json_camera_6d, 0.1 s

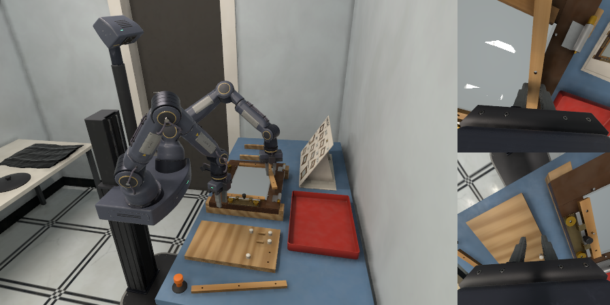R -30 214 1286, 7 89 44, 56 -40 73, 31. L 215 103 1528, 6 89 45, 100 -7 0, 23. Base. Camera 907, -5 -89 -45
{"right": {"position": [-0.030, 0.214, 1.286], "rotation": [-0.828, -0.199, 0.525, 0.557, -0.401, 0.727], "gripper": 0.031}, "left": {"position": [0.215, 0.103, 1.528], "rotation": [-0.033, -0.449, 0.893, 0.998, -0.067, 0.003], "gripper": 0.023}, "base": [0.000, 0.000, 0.000]}

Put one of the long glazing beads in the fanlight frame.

{"right": {"position": [-0.030, 0.214, 1.286], "rotation": [-0.828, -0.200, 0.524, 0.557, -0.400, 0.728], "gripper": 0.031}, "left": {"position": [0.214, 0.114, 1.510], "rotation": [0.124, -0.453, 0.883, 0.991, 0.005, -0.136], "gripper": 0.011}, "base": [0.000, 0.000, 0.000]}
